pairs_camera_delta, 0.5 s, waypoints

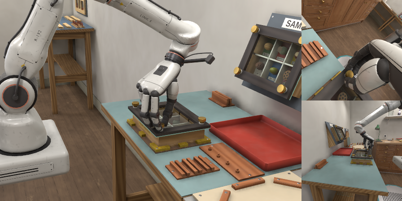R 31 70 1193, -1 94 33, -72 23 -66, 16, tips 21 49 176, 34 86 178, 9 85 178, -14 59 80, -31 59 73. Base. Camera 555, 1 -94 -33

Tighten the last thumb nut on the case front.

position x=+3 y=+1 z=-2 rotation rx=+0.1 ry=+56.3 rz=+20.3 grip=-14 thumb thumb_x=+3 thumb_y=+16 thumb_z=-5 index index_x=-2 index_y=-9 index_z=-3 middle middle_x=+0 middle_y=-8 middle_z=-3 ring ring_x=+0 ring_y=+3 ring_z=-1 little little_x=+0 little_y=+0 little_z=+0 | base forward=+0 left=+0 turn_left=+0.0
